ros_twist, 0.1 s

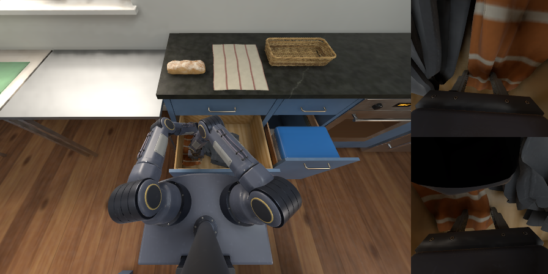R 381 66 16, -5 0 -100, 0 -100 0, 53. L 603 72 18, 34 1 -94, -1 100 0, 51. Base. Head 0 62. Camera 38 1 1032, 47 0 -88, 0 -100 0

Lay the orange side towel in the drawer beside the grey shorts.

right_twist: {linear: {x: 0.010, y: -0.001, z: 0.080}, angular: {x: 0.00, y: 0.00, z: 0.00}}
right_gripper: {position: 0.053}
left_twist: {linear: {x: 0.001, y: 0.000, z: 0.060}, angular: {x: 0.00, y: 0.00, z: 0.00}}
left_gripper: {position: 0.051}
cmd_vel: {linear: {x: 0.000, y: 0.000}, angular: {z: 0.00}}
head: {pan: 0.00, tilt: 0.00}
